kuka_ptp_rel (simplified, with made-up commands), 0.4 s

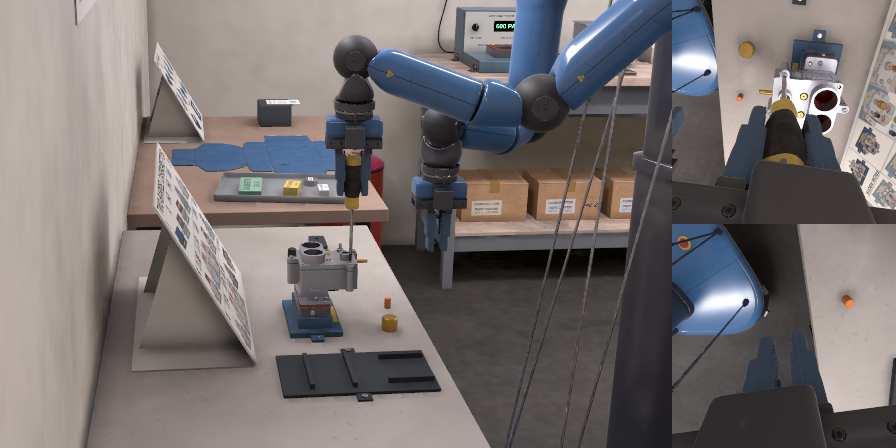R joints -25 -2 105 0 -103 -45, 388 -71 132, 0 -1 -100, 94 -33 0, 14. L joints -28 38 71 0 -109 94, 579 -49 265, 0 0 -100, 91 -40 0, 31. Torso joints 840. Base. Camera 1401 1511 746, -43 -85 -30, -89 45 2

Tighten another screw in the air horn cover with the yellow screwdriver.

L: PTP_REL {A1 0.02, A2 -0.09, A3 -0.65, A4 0.03, A5 0.65, A6 12.03}
L: GRIP(0.0)
